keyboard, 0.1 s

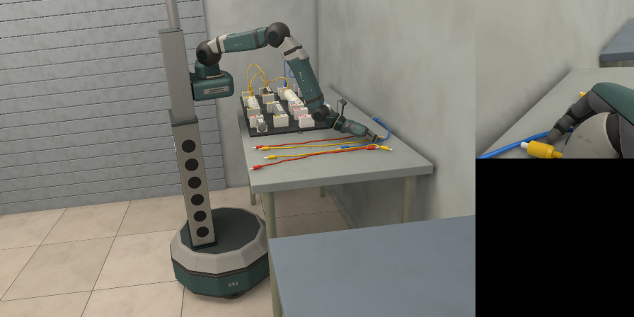R 496 558 1404, 80 57 20, 26 -3 -97, 13, tips 15 27 124, 15 67 125, 7 43 74. Base. Camera 1371, -4 39 92, 100 10 0

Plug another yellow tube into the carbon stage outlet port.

> d1 w2
